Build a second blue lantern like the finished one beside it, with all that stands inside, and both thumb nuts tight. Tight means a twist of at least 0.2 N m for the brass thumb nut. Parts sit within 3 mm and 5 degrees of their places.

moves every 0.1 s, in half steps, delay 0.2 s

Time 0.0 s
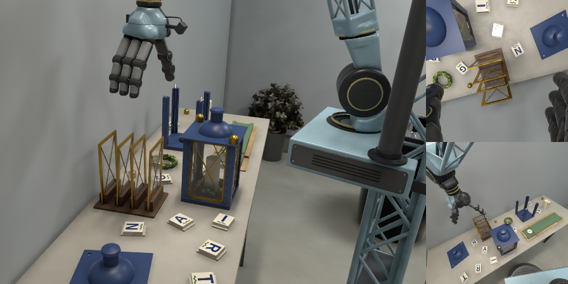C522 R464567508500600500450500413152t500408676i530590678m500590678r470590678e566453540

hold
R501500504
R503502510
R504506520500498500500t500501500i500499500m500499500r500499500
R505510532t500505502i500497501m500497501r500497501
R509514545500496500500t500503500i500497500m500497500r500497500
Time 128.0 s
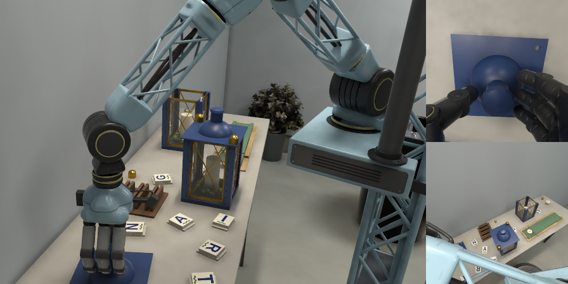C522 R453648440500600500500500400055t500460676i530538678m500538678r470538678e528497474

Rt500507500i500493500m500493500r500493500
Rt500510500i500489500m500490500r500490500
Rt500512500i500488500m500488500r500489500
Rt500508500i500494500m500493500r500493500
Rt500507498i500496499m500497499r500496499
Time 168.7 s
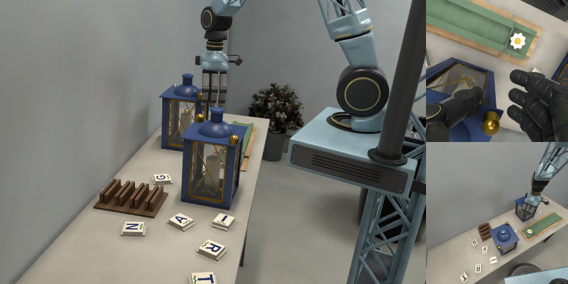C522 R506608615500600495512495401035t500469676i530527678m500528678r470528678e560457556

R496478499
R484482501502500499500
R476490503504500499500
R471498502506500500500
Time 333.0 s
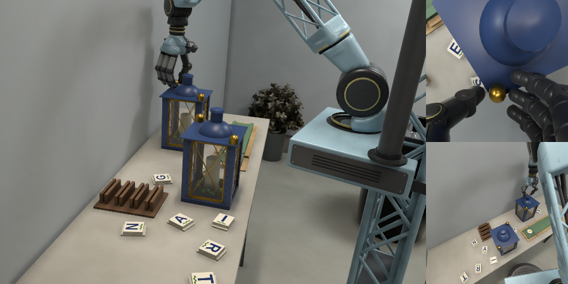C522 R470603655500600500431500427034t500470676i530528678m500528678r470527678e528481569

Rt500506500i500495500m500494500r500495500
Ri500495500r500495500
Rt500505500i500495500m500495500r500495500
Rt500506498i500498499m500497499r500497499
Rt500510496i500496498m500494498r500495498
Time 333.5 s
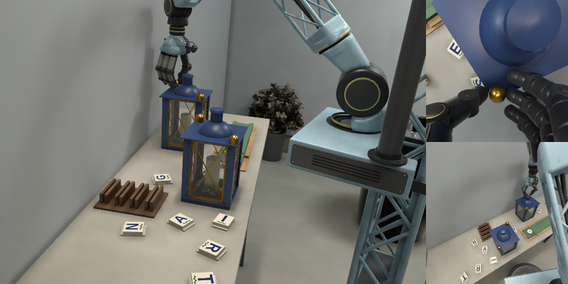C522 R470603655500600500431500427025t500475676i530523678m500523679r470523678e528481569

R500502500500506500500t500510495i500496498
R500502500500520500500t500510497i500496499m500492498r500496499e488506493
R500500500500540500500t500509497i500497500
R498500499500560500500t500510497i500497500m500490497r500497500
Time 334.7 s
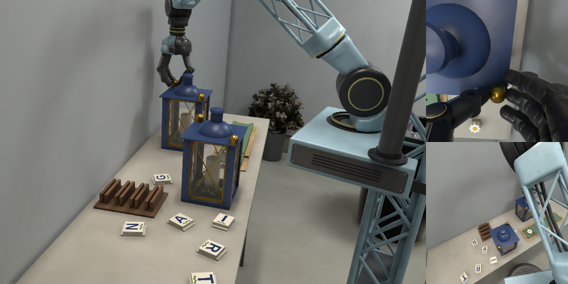C522 R471604655500600500403500526022t500478676i530517677m500522678r470517677e519487561

R498500501500532500500t500503499r500502500
R498502501500514500500
hold
Rt500505499
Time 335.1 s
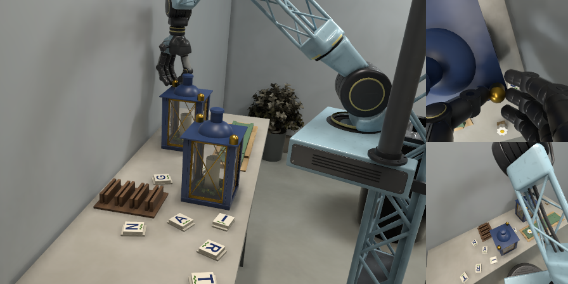C522 R471604655500600500417500556022t500477676i530519677m500522679r470518677e515490558

Rt500506498i500499500m500495498r500499500
Rt500503499m500498499
Rt500499500i500500499m500500501r500499500
Ri500501500m500501500r500501500
Rt500499500i500502500m500501500r500502500
Rt500499500i500503501m500501500r500503500
R500500500t500499500m500502500r500503500
Rt500495500i500506500m500506500r500506500
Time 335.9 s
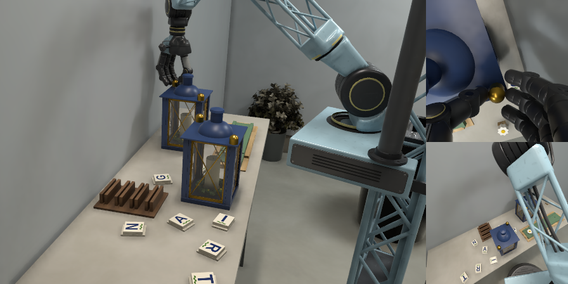C522 R471604655500600500417500556024t500475676i530519677m500523679r470519677e515491558

Rt500494500m500505500r500506501
Rt500495500i500505501
Rt500498500i500503501r500503501
Rm500500499r500502500
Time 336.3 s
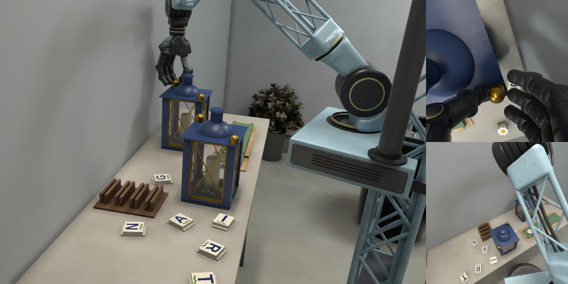C522 R470604655500600500417500556032t500472676i530524677m500527679r470524678e515491558

Rt500501500i500501500
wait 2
R500500500500476500500
R500500500500450500500
R502498501500428500500
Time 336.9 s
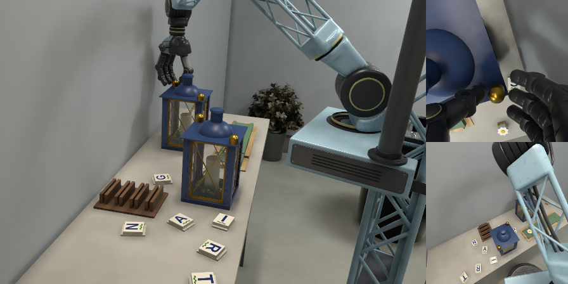C522 R470604655500600500417500556034t500470676i530527678m500528678r470527678e515491558

R502498499500414500500e525480520
R500500500500408500500
R500500500500406500500
R500500500500406500500e526482526
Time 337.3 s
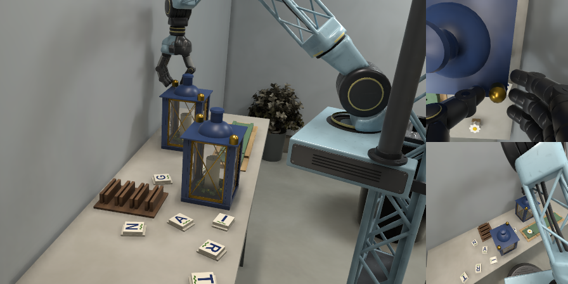C522 R471604655500600500400500510034t500470676i530527678m500528678r470527678e520487562

R501498502500410500500
R499498498500430500500
R500498500500454500500
R500498500500476500500
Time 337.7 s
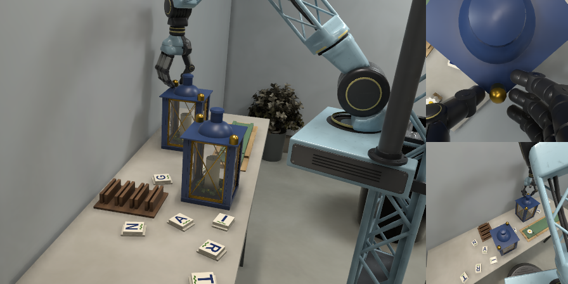C522 R470604655500600500417500444034t500470676i530527678m500528678r470527678e525483568

hold
hold
hold
Rt500502500i500498500m500499500r500498500
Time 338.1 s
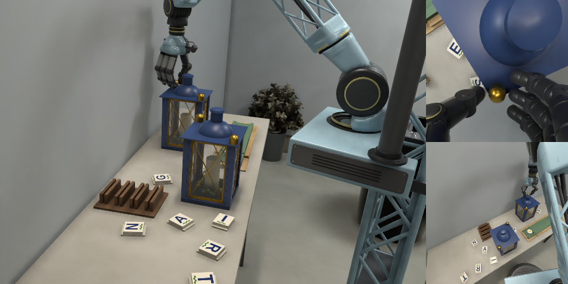C522 R470604655500600500432500426034t500470676i530527678m500528678r470527678e528482570

Rt500506500i500495500m500496500r500495500
hold
Rt500506500i500495500m500496500r500495500
Ri500496500m500496500r500496500
Rt500501499i500499500m500500501r500499500
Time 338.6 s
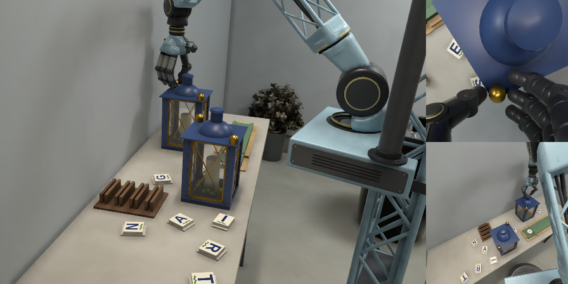C522 R470604655500600500432500427028t500474676i530524678m500525678r470524678e528482570

Rt500505498i500499499m500499499r500499499
Rt500509497i500497499m500496499r500497499
R500500500500502500500t500511496i500496498m500495498r500496498
R500500500500514500500t500512496i500495499m500494499r500495499
R499500498500530500500t500510496i500497499m500494498r500497499e488506487
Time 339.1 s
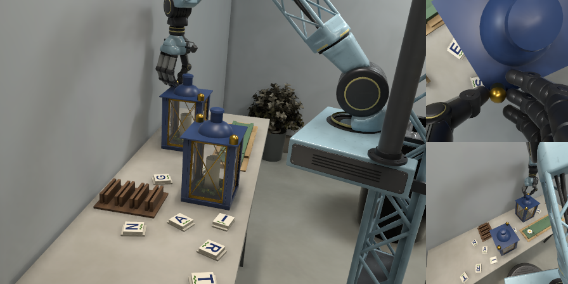C522 R470604655500600500432500427023t500477675i530520677m500523678r470521677e528482570

R499500496500550500500t500509497i500498500m500493498r500498500
R499500496500568500500
R497500497500576500500t500507498e476516476
R497500497500576500500t500506498i500501500m500494498r500501500
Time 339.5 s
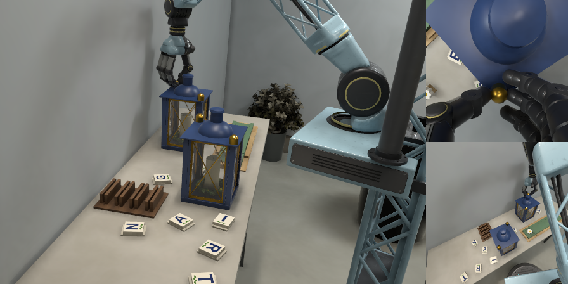C522 R471604655500600500418500443021t500480675i530516676m500524678r470516676e526483568

R498500499500576500500t500505499m500495499
R498500499500578500500t500505499i500502501r500502501e474520476
R496500499500578500500t500504499
R496500499500574500500m500496499
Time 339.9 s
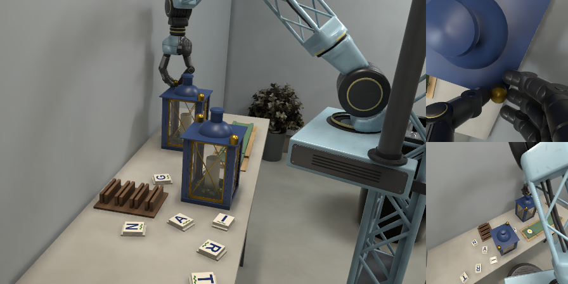C522 R471604655500600500400500496021t500479675i530516676m500523678r470517676e521486563

R498500499500560500500i500501500m500498499r500501500
R498502499500544500500t500504498i500501500r500501500e481514485
R496502499500524500500t500503499i500502500m500499500
Rr500501500
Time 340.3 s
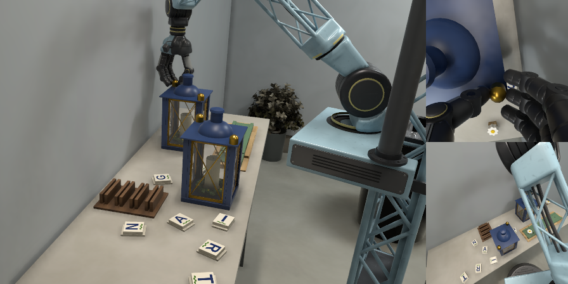C522 R471604655500600500412500547022t500478676i530518677m500523678r470518677e517489559

R498500501t500505498i500500501m500498500
Rt500507498i500499500m500497500r500499500
Rt500506499
Rt500502500m500499500r500499500
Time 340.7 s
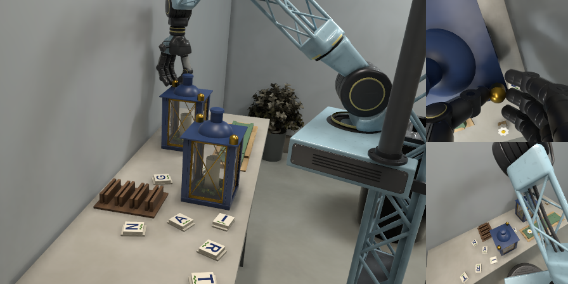C522 R471604655500600500417500556022t500477676i530519678m500523678r470519677e515491558

Rt500499500i500501500m500501500r500501500
Rt500499500i500502500r500502500
Rt500498500i500503500m500502500
Rr500502500
Rt500497500i500504500m500504500r500504500
Rt500494499i500505500m500505499r500506500
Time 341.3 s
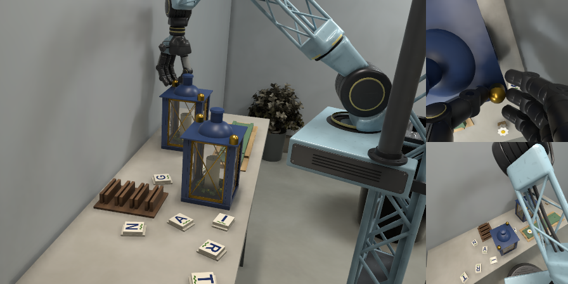C522 R471604655500600500417500556025t500476676i530520677m500524678r470520677e515491558

Rt500494499i500505500m500503499r500506500
Rt500496500m500501500r500505501
Rt500499500i500503501
hold
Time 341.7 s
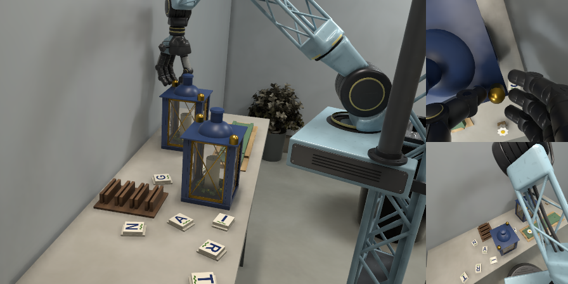C522 R470604655500600500417500556033t500471676i530525677m500528678r470525677e515491558

hold
R500500500500478500500
R500500500500450500500
R501498502500428500500
R502498501500414500500e525480520
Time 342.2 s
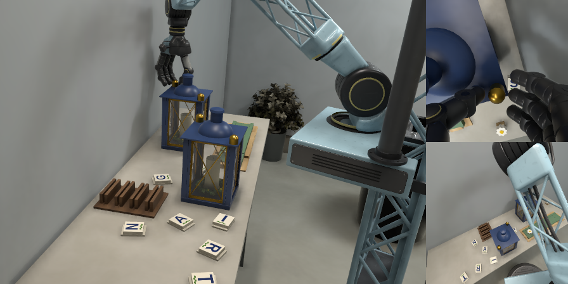C522 R470604655500600500414500551035t500470676i530528678m500528678r470527678e516490559

R500500500500408500500
R500500500500406500500
R500498500500406500500e528480525
R502498499500410500500
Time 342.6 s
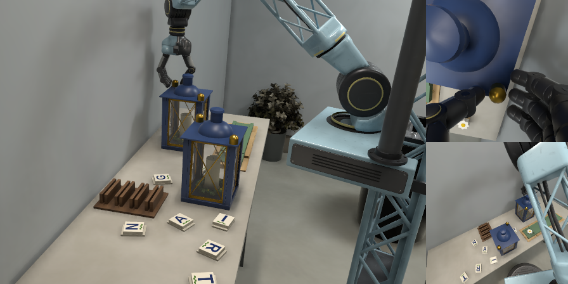C522 R470604655500600500400500492035t500470676i530528678m500528678r470527678e521486563

R499500498500430500500
R500498500500454500500
R501498502500478500500
hold
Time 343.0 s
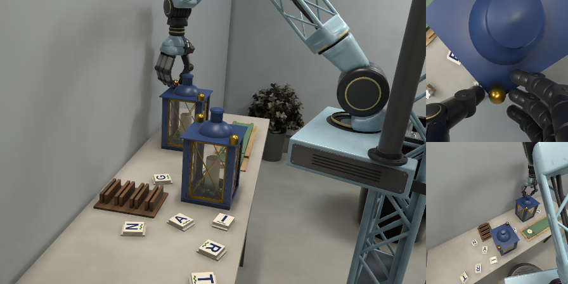C522 R470604655501600500425500434035t500470676i530528678m500528678r470527678e527482569

R500500500500500500500
Re496502495
hold
hold
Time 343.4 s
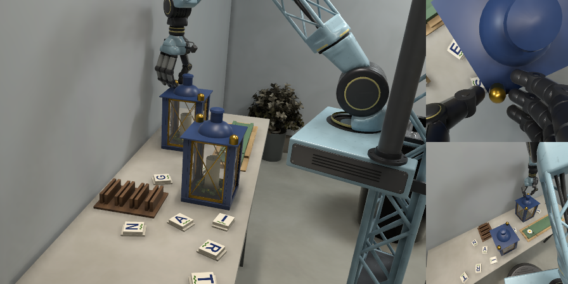C522 R470604655501600500432500427035t500470676i530528678m500528678r470527678e528482570

hold
hold
R500500500t500504500i500496500m500496500r500496500
Rt500505500i500494500m500495500r500495500
Rt500505500m500495500r500495500
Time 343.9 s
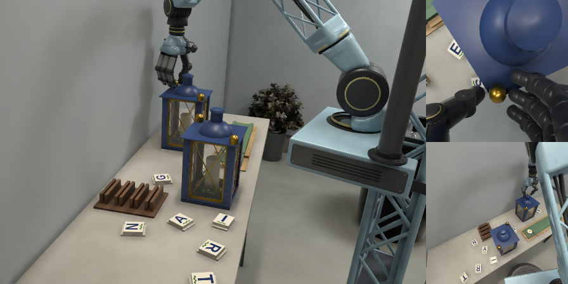C522 R470604655501600500432500427034t500470676i530528678m500528678r470527678e527482569

Rt500505500i500495500m500495500r500495500
Rt500503499i500498499m500498499r500498499
Rt500508497i500496498m500496498r500496498
Rt500509496i500496498m500495498r500496498
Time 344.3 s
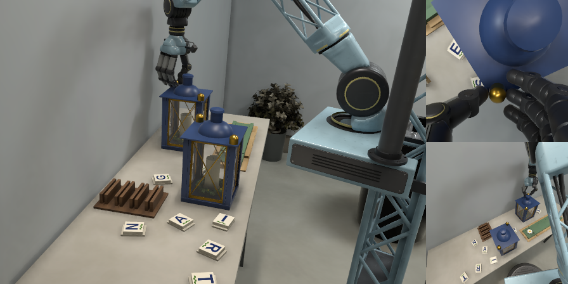C522 R470604655501600500432500427024t500475676i530521678m500523678r470521678e527482569

Rt500510496i500496498m500494498
R500500500500506500500t500511496i500496499m500492498r500496499
R500500500500520500500t500512496i500496499
R499500498500540500500t500512496i500496499m500489497r500496499
R499500498500560500500
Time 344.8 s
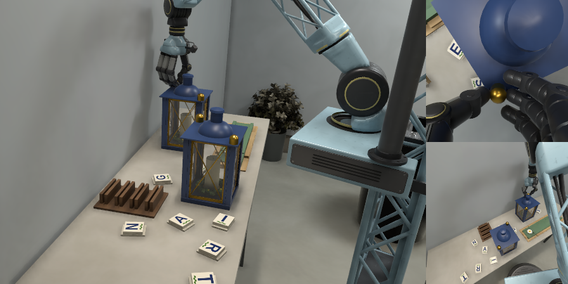C522 R471604655501600500430500428021t500479674i530517676m500523678r470517676e527482569

R499500498500572500500t500510497e476514476
R498500499500576500500t500509497m500490497
R498500499500578500500t500508498i500501501r500500501
R498500501502578499500t500507498m500491498r500501501e476518474
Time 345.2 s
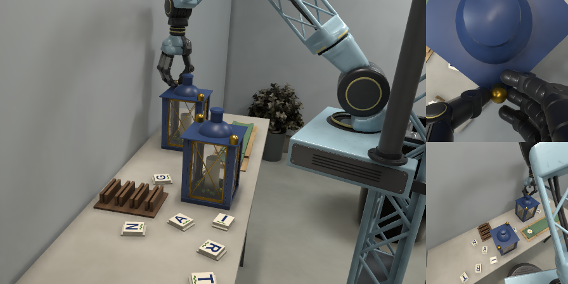C522 R471604655500600500408500461021t500480674i530513675m500523678r470514675e524484566

R498500501502578499500t500506498i500502501m500492498r500502501
R498500499500578500500t500505498i500502501m500494499r500502501
R498500501500568500500t500504499i500503501m500495499r500503501e476520482
R499500502500552500500t500503499
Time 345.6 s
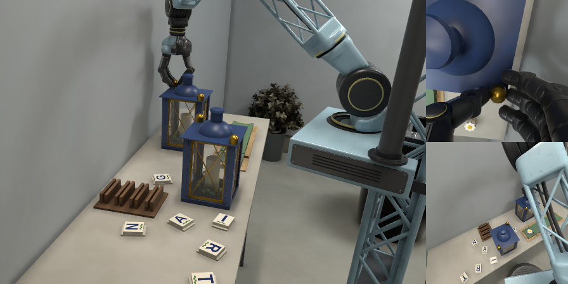C522 R471604655500600500402500518021t500478675i530514676m500523678r470514676e519487561

R498500501500532500500
R498500501500514500500t500503499m500496499
Rr500501500
Rt500504499
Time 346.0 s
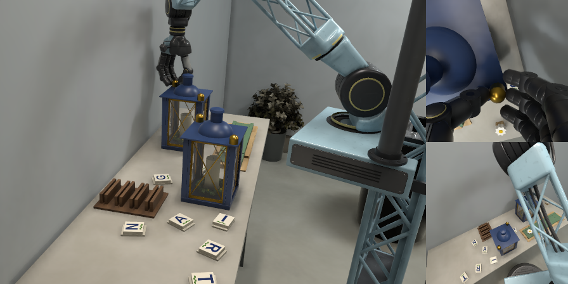C522 R471604655500600500416500555022t500477676i530517677m500522678r470517677e516490558

hold
Rt500502499m500498499
Rt500500499m500500501
Rt500499500m500501500
Ri500501500m500501500r500501500
Rt500499500i500502500m500501499
Rt500499500i500503500m500502500r500502500
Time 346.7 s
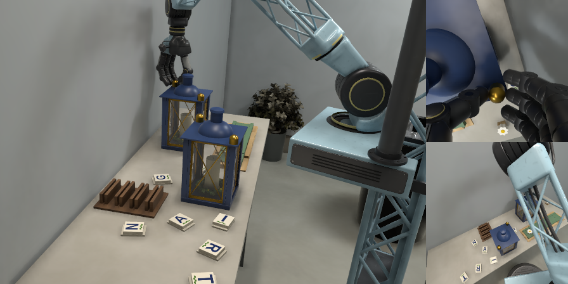C522 R470604655500600500417500556025t500475676i530517677m500523678r470518677e516490558

Rt500495500i500506500m500505500r500506500
Rt500494500i500508501r500508501
Ri500507501m500503500
Rt500498500i500505501
Rr500502500
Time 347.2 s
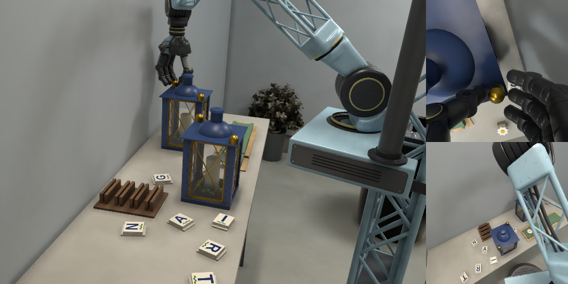C522 R470604655500600500417500556033t500471676i530524677m500527678r470524678e515490558

hold
Rr500501500
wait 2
R501500502500478500500
R502500501500450500500e512490511
R502498501500428500500
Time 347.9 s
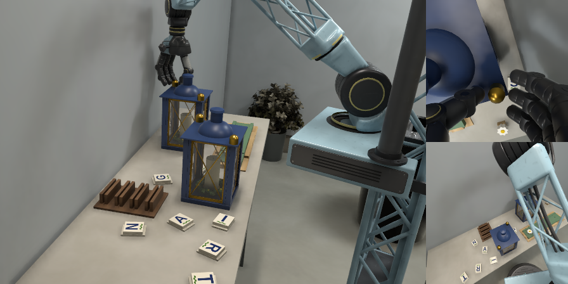C522 R470604655500600500416500554035t500470676i530527678m500527678r470527678e515490558

R499500498500414500500
R500500500500408500500e528480525
R500500500500406500500
R500500500500406500500
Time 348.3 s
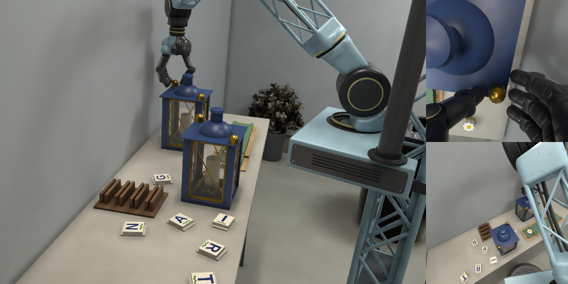C522 R470604655500600500400500501035t500470676i530527678m500527678r470527678e520487562

R500498500500410500500e526482524
R502498499500430500500
R499498498500454500500
R500498500500476500500
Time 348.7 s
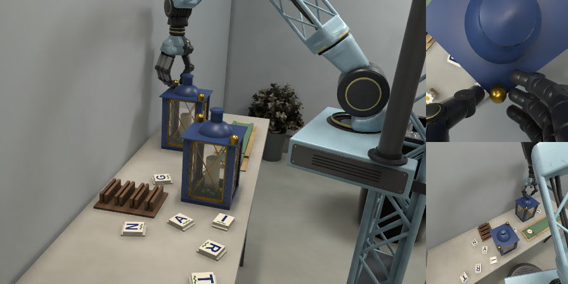C522 R471604655500600500421500438035t500470676i530527678m500527678r470527678e526483568

hold
hold
R500500500t500502500i500499500m500498500r500499500
Rt500505500i500495500m500495500r500495500
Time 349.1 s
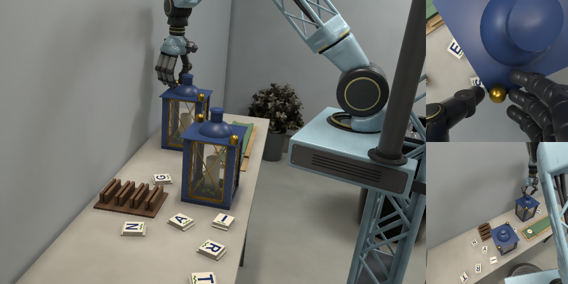C522 R470604655500600500432500427035t500470676i530527678m500527678r470527678e528482569

hold
Rt500505500i500495500m500495500r500495500
Rt500505500i500496500m500496500r500496500
Rt500505498i500498499m500497499r500498499
Rt500511496i500495498m500493497r500495498
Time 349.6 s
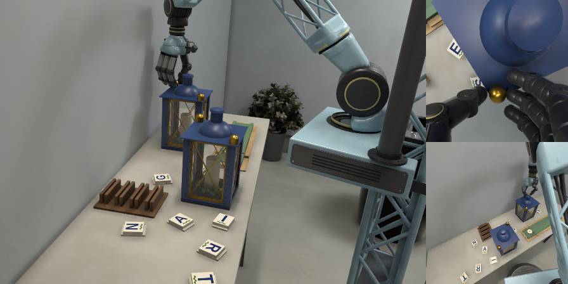C522 R470604655500600500432500427026t500474676i530523678m500523678r470523678e528482569

Rt500508497i500497499m500494498r500497499
R500500500500502500500t500508497m500494498r500498499
R500500500500514500500t500508497i500498500m500493498r500498500
R500500500500530500500t500510496i500497499m500490497r500497499
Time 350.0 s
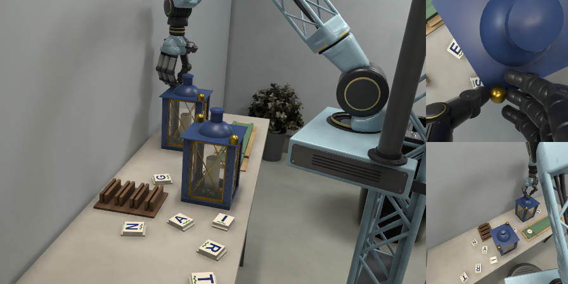C522 R471604655500600500432500427022t500478675i530518677m500523678r470518677e527482569

R500500500500550500500t500509497i500497499e482510482
R500500500500566500500t500510497i500497499r500497499
R498500499500574500500t500509497
R498500499500578500500t500508497i500499500r500499500e474518476
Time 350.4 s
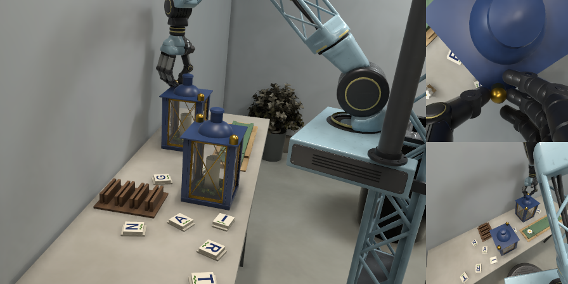C522 R471604655500600500418500443021t500479674i530516676m500523678r470516676e526483568

R498500501500578500500t500508498m500491498r500500501
R498500499502576499500t500507498i500501501r500501501
R498500501500576500500t500507498m500492498e474520476
R498500501500574500500t500506498m500493498r500501500
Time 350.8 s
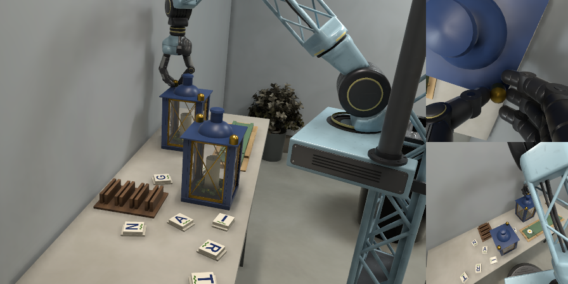C522 R471604655500600500400500497020t500478675i530514676m500522678r470514676e521486563

R496502501500560500500t500504498i500502500m500494498r500502500
R498502501500544500500t500504499m500495499r500502501
R498502501500522500500t500504499i500502501r500502501
Rt500505499
